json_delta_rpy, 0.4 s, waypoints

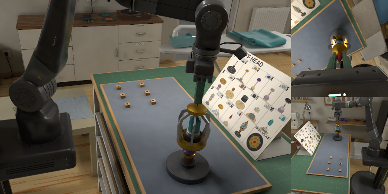R 513 -300 1148, 0 0 -100, -45 -89 0, 18. Base. Camera 146 -908 1539, 28 82 -50, 95 -30 4

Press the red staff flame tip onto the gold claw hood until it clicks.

{"arm": {"position": {"x": 0.4, "y": 1.2, "z": -1.6}, "grip": 0.00}}
